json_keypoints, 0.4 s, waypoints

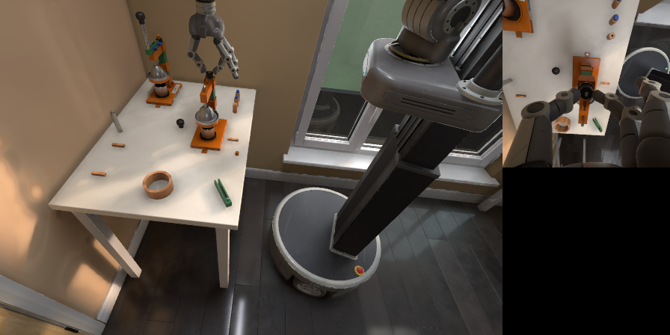R 664 24 1026, 0 0 -100, -95 -31 0, 20, tips 0 -22 175, 30 95 176, 0 21 177, -30 99 175. Base. Camera 254 767 1426, 18 -65 -74, -93 -35 8
{"arm": {"points": [664.7, 23.9, 1146.5, 683.4, 30.1, 1026.4, 645.4, 17.8, 1026.5], "thumb": [0.0, -22.2, 174.8], "index": [30.3, 94.5, 176.1], "middle": [0.0, 21.1, 177.3], "ring": [-30.3, 99.4, 174.8]}, "base": [0.0, 0.0, 0.000]}

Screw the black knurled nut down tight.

{"arm": {"points": [664.1, 23.4, 1150.7, 673.8, 44.7, 1030.7, 654.1, 1.9, 1030.8], "thumb": [0.0, -26.8, 175.9], "index": [30.3, 114.9, 164.9], "middle": [0.0, 23.5, 177.1], "ring": [-30.3, 118.7, 162.7]}, "base": [-0.1, 0.0, 0.000]}
